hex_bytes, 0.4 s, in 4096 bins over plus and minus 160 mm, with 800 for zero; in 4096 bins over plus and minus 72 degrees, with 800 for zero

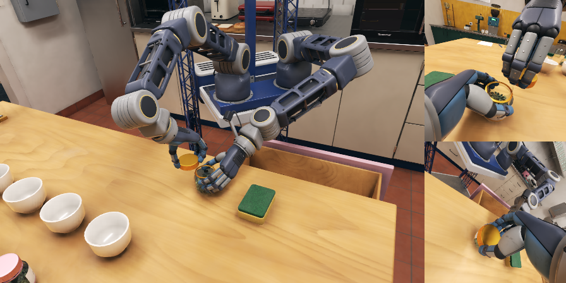R -98 459 610, 0 100 0, 80 0 60, 46, tips 13 11 105, 18 69 105, 3 70 105, -11 63 102. L -58 512 605, -85 53 4, 5 0 100, 53, tips 14 -7 105, 18 -70 106, 4 -74 105, -11 -73 102. Camera 1456, -4 56 83, 100 7 0

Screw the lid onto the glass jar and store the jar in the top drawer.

7FF8018038008008019CC8008008008008008008008008008008008008037FF8068008008006687ED9E187480C6E08337F875281A7FF7AB803
